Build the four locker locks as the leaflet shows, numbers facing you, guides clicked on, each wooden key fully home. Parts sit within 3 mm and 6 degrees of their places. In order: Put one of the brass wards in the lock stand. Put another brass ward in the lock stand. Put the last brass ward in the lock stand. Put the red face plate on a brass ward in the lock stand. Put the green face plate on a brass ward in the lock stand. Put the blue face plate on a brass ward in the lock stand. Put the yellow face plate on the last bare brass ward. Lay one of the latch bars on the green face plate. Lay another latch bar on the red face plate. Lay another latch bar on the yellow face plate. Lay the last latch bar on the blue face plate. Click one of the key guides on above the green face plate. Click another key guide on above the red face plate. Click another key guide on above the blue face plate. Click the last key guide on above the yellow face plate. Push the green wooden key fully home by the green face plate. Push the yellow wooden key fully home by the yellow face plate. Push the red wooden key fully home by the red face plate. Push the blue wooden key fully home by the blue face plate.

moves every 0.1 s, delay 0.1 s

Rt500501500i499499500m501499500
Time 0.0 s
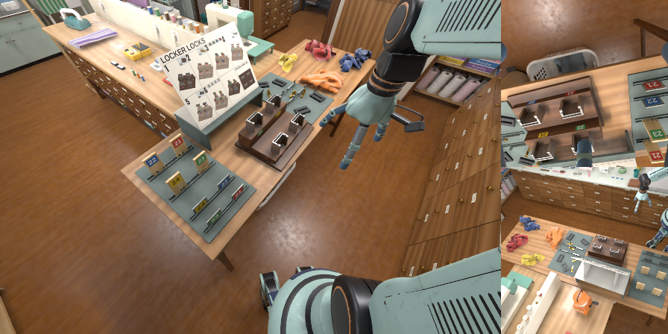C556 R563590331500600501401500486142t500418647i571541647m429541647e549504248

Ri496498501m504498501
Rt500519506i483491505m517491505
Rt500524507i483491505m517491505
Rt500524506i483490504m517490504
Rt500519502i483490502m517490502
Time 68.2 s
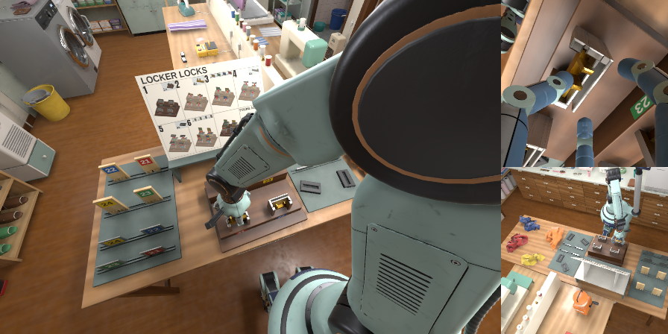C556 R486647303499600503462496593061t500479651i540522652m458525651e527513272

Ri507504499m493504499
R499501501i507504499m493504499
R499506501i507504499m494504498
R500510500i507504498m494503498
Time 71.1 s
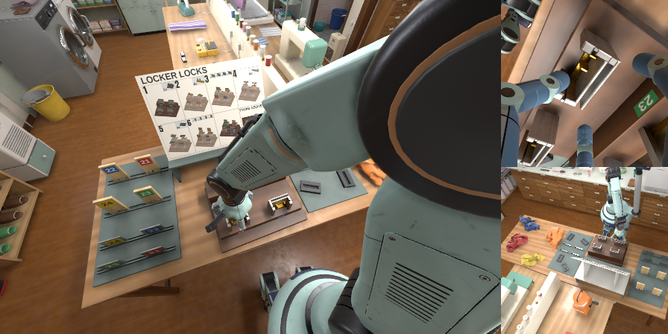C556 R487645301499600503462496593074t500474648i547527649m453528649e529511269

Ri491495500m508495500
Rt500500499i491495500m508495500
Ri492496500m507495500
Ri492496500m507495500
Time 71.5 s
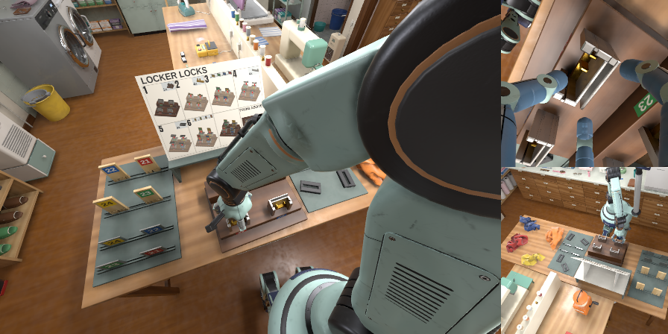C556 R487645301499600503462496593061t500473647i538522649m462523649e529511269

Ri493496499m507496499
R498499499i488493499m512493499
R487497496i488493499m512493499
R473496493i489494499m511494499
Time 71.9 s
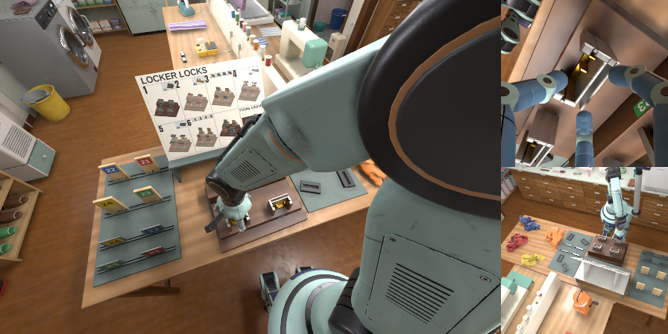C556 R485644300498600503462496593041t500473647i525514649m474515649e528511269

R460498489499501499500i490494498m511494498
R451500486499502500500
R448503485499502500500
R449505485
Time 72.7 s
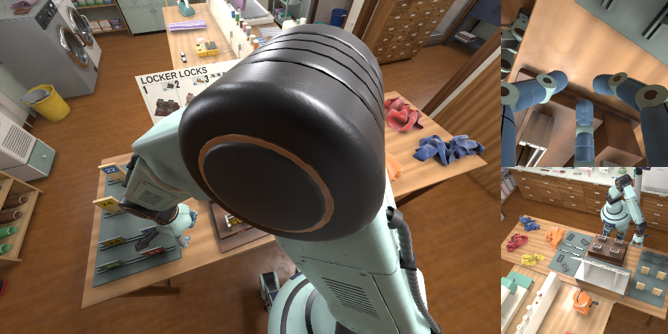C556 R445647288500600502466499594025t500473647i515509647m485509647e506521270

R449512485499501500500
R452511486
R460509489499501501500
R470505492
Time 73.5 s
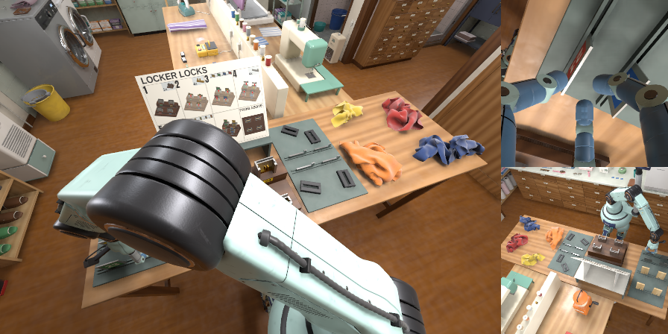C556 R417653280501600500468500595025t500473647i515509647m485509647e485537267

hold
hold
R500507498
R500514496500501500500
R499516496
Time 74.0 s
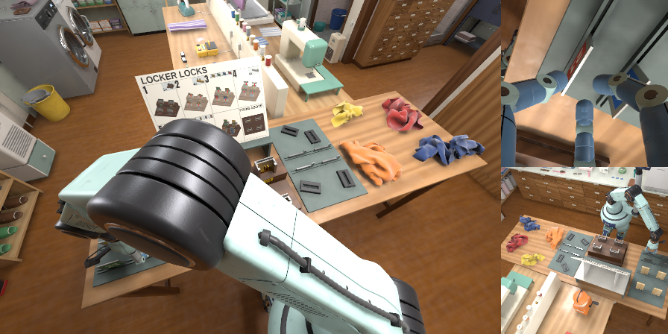C556 R418655279500600500468500595025t500473647i515509647m485509647e484538267

R500513496
R501508497
hold
R500500500
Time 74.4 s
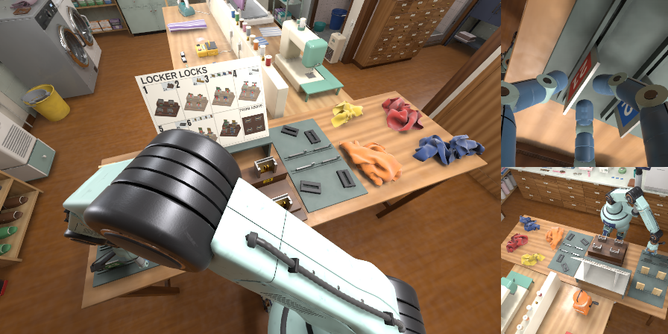C556 R418660278500600500469500595025t500473647i515509647m485509647e482540267

hold
Rt500504501i496498500m504498500
Rt500505501
Rt500505501i496498500m504498500
Rt500505501i495497499m505497499
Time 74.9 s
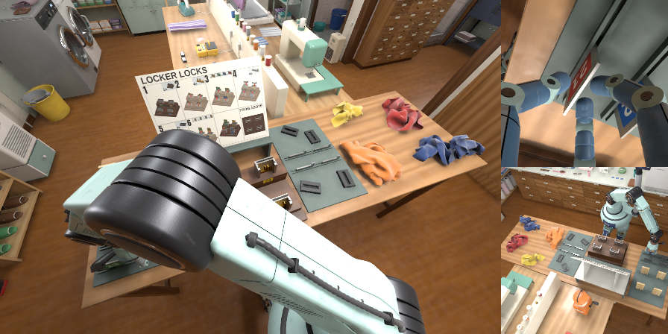C556 R418660278500600500469500595018t500477647i512507647m488507647e482540267

Rt500505500i494497498m505497498
Rt500507500i494497498m506497498
Rt500508499i495497498m505497498
Rt500508498
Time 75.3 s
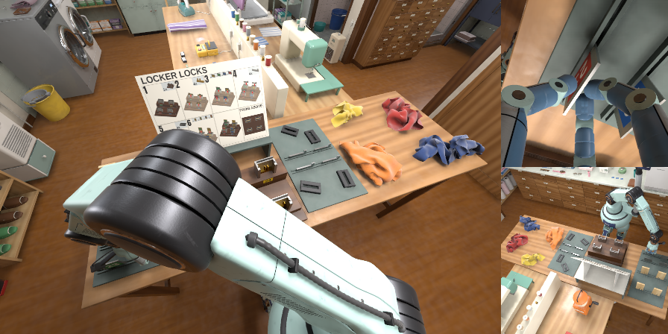C556 R418660278500600500469500595004t500486648i507504645m493504645e482540267

Rt500509497
Rt500510496
Rt500510496
Rt500511496i495496497m504496498
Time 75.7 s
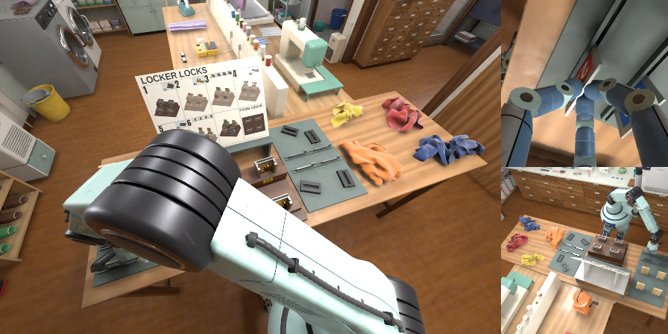C556 R418660278500600500469500595002t500490647i507505646m493505646e482540267

Rt500511495i494494496m505494497
R501499501t500512493i494493495m505493496
R503491502t500514492i495492495m505492495
R507482503i495491495m505491495
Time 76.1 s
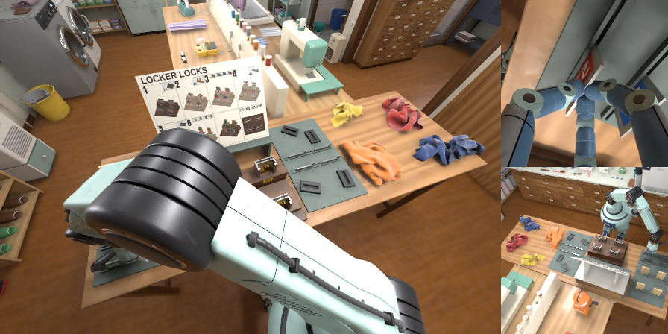C556 R418659278500600500469500595001t500491647i506505645m494505646e483539267

R520476509501499500500t500514492i496493497m504493497
R532473515
R541472518500499500500
R545474517
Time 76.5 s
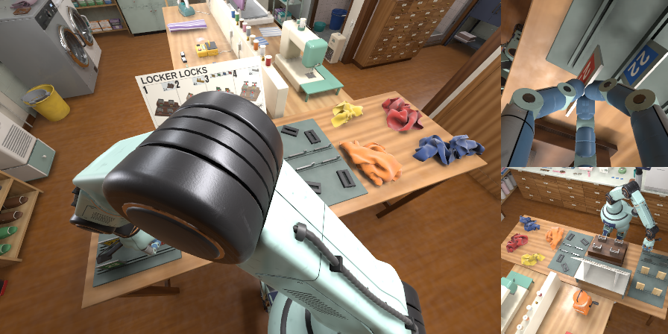C556 R428649283500600501468499595001t500491647i506505646m493505646e491531268

R547475517500499499500
R548476516
R549478516500499500500
R550481515
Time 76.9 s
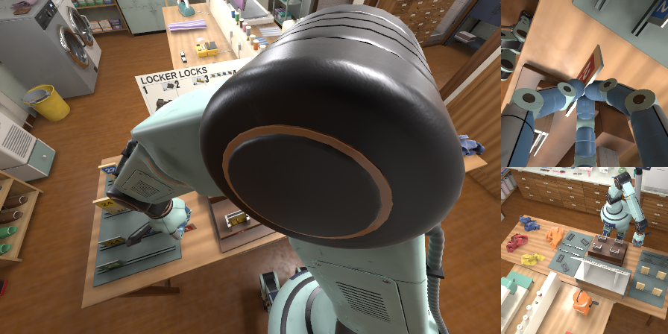C556 R449638290499600501467499594001t500491647i506505646m493505646e509519268

R551485513501499499500
R553487513
R554492512500499499500
R552498511500499499500
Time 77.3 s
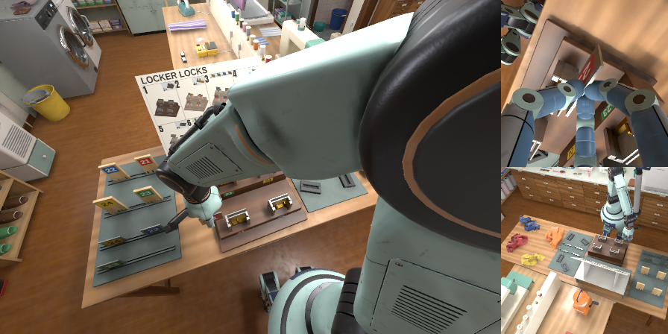C556 R472632297499600502465498594001t500491647i506505646m493505646e527511266

R541506508
R528511505
R514508503
hold
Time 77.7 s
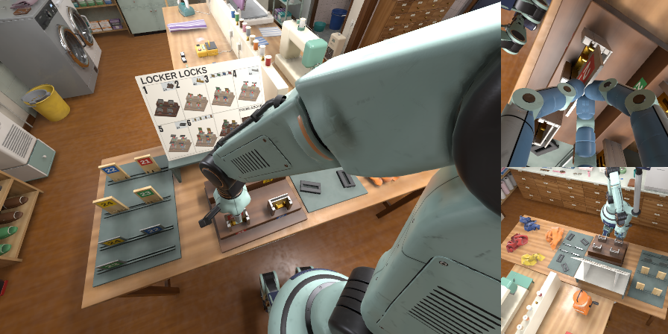C556 R487634300499600501464498593001t500491647i506505646m493505646e536508263

hold
R500500500
R500501500
R499505500497500499500
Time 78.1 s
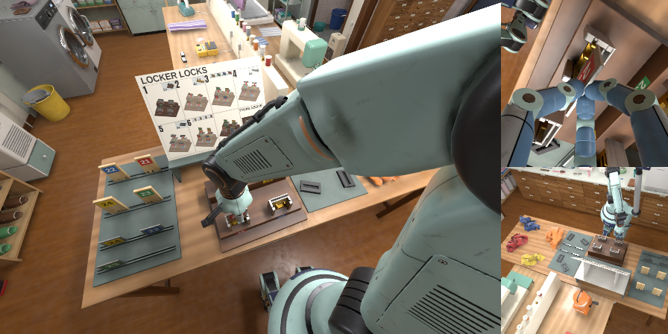C556 R488635300500600502464498593001t500491647i506505646m493505646e536508264

R499509500495500498500
R499512501497500498500
R500515500
R500518500
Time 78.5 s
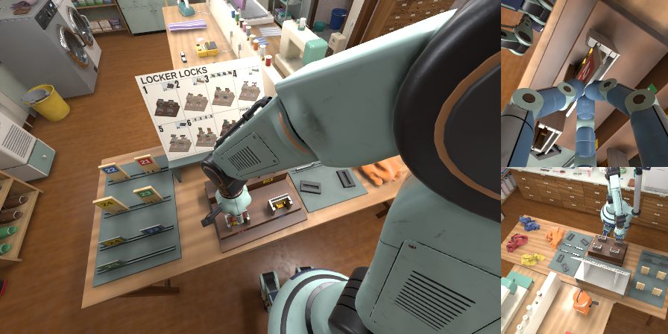C556 R488639300502600497464503593001t500491647i506505646m493505646e532510267

R500521500
R500520500
R500518500
R500511501
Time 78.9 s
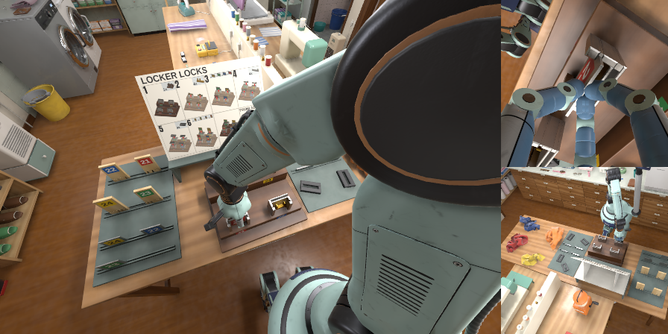C556 R488648300502600497464504593001t500491647i506505646m494505646e527513272

hold
hold
Rt500498499i504502500m496502500
Rt500496499
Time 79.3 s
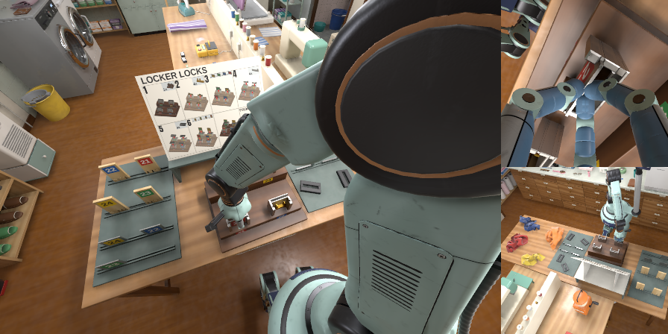C556 R488649300502600497464503593001t500491647i506505646m494505646e525514274

Rt500495499
Rt500495499i503503500m497503500
Rt500495500i503503500m497503500
Rt500495500i503504500m497504500
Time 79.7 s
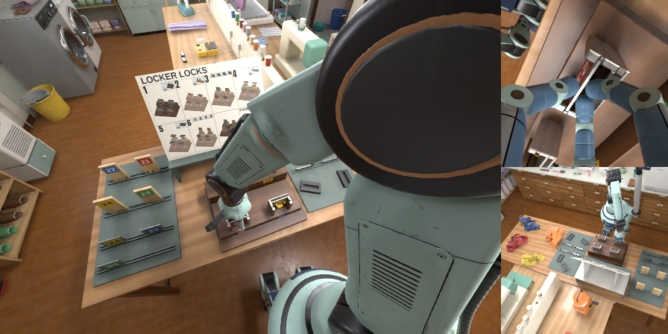C556 R488649300502600497464503593008t500484646i509505644m491505644e525514274

Rt500493500i502504500m497504500
hold
hold
hold
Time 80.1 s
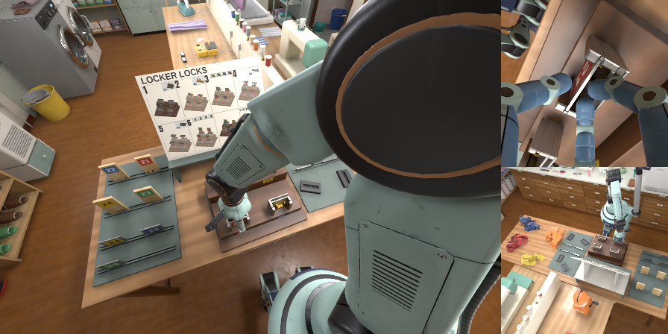C556 R488649300502600497464503593016t500477646i510507643m489507643e525514274

hold
R496491500t500496500i506503503m495503503
R488482499t500496501i510505505m493505505
R472485492i506502503m495502503
R456494487i501499501m499499501
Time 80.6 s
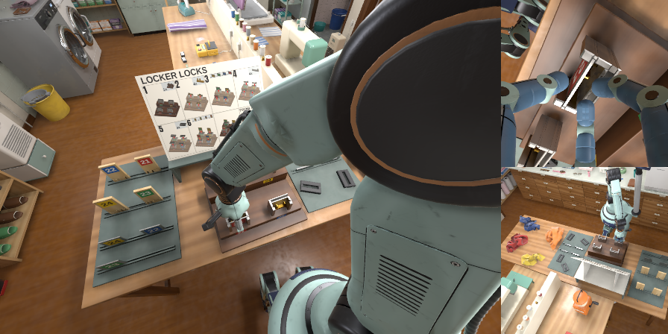C556 R485645300502600497465503593026t500474646i515510646m485510646e527513271

R449500485500501500500t500501500i498498499m502498499
R447502484t500501500
R447503483i498499500
R446504483500501501500
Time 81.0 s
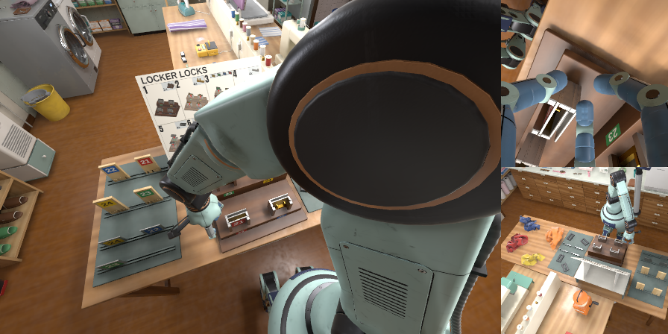C556 R464644293502600498465503594026t500473647i516509646m485509647e516516271

R446505484
R447505484501501501500
R448505484
R447505484
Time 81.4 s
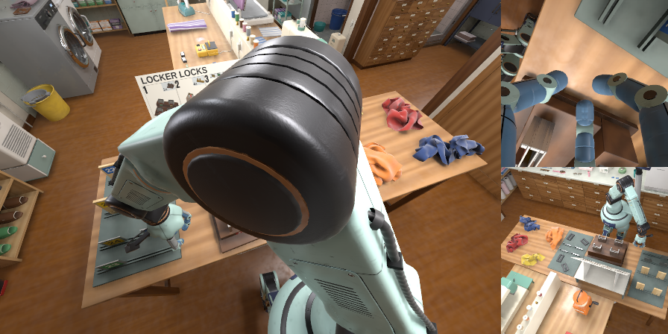C556 R441646286502600499467502594025t500474647i515509647m485509646e501524269

R447506484
R447507484500501502500
R446507484
R447507484501501501500
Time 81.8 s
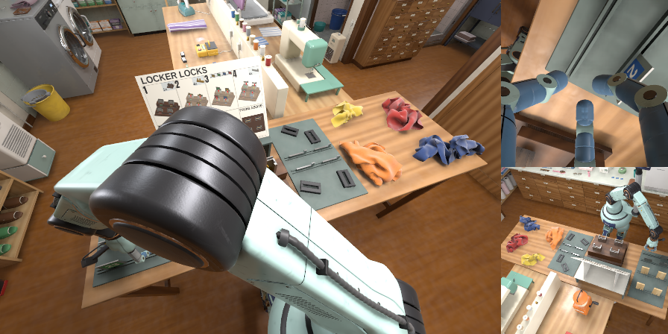C556 R418648278502600499468502595025t500474647i515509647m485509646e486535266

R448507485
R449507485
R459507488
R470506492501501502500
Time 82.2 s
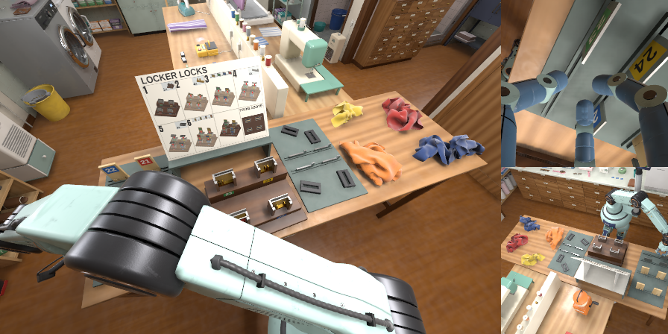C556 R394651271502600500468501595025t500474647i515509647m485509646e472552261

R484503496
R495501499500500501500
hold
hold
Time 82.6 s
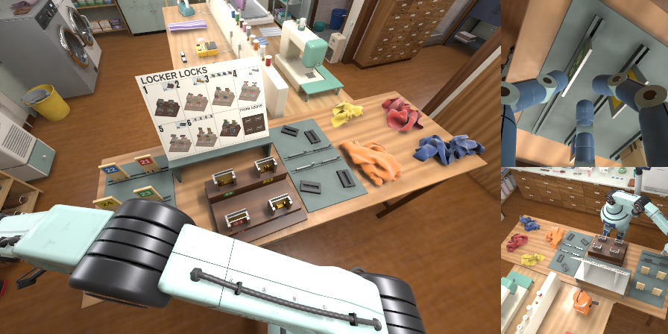C556 R386653269500600500469500595025t500474647i515509647m485509646e467560259

R501508499
R502516498500499500500
R501518498
R501515497
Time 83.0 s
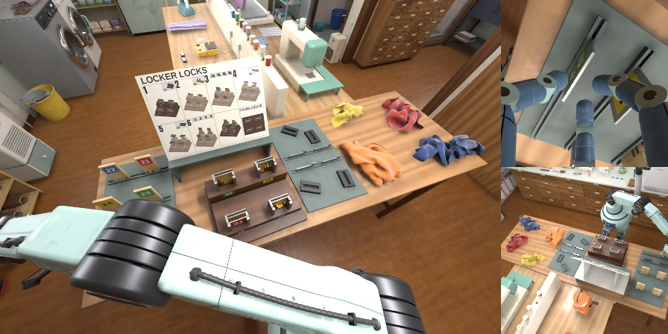C556 R387656268500600500469500595025t500474647i515509647m485509646e467561259

R501509498
hold
hold
hold
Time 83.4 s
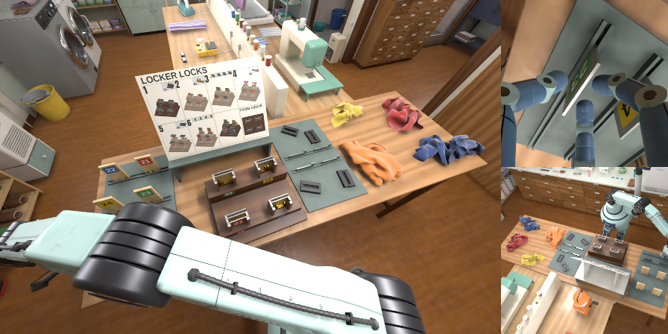C556 R387660268500600500468500595025t500474647i515509647m485509646e466563259

Rt500505501i496498500m503498500
hold
Rt500505501i495497499m503498500
Rt500505501i495497499m504497500
Rt500506500i494497498m504497499
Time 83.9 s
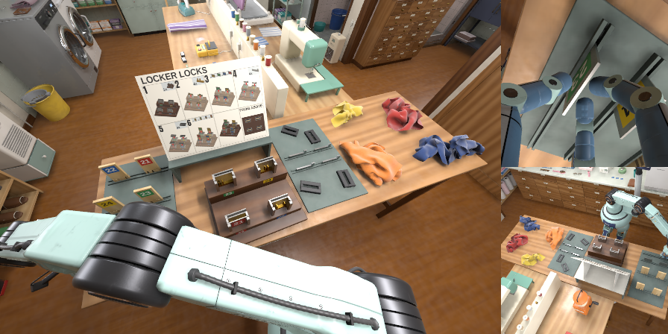C556 R387660268500600500468500595017t500478648i511507647m488508646e466563259

Rt500507499i494497498m505497499
Rt500509498i496497498m506497498
Rt500509498m505497498
Rt500509497
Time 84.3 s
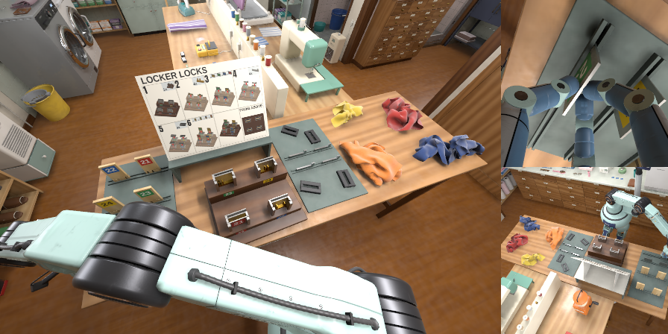C556 R387660268500600500468500595004t500486647i506503645m492504646e466563259

Rt500510496i497498498
Rt500510495i495496497
Rt500511495i494495497m504497498
R500498500t500511495i495493496m506495496
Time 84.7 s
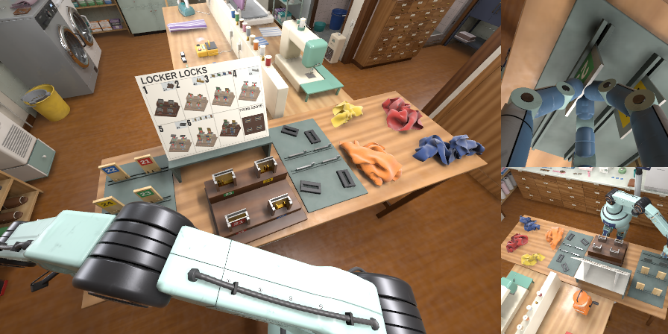C556 R387660268500600500468500595002t500490647i506505645m493505646e466563259

R501491501t500511495m506494496
R505483503t500512494m506493496
R515478511
R526475519
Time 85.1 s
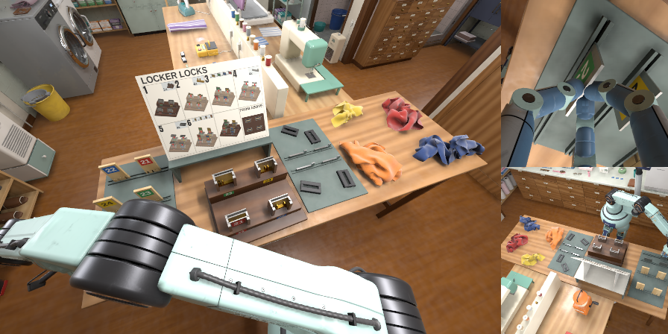C556 R388657268500600500468500595001t500491647i506505645m493505646e468560259

R533474524
R536475526500499500500
R537476526
R537476527
